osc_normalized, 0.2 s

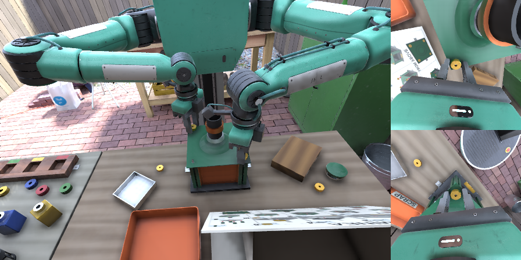R 402 -68 967, 0 0 -100, -84 55 0, 32. L 548 78 967, -1 1 -100, -90 44 1, 33. Base. Camera 912 -6 1392, -75 -8 -65, 0 99 -12

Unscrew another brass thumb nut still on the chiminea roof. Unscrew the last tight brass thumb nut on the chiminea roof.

[0.002, -0.002, 0.000, 0.002, 0.001, -0.651, 0.41, 0.000, 0.000, 0.000, -0.014, 0.003, -0.651, 0.41, 0.000, 0.000, 0.000]
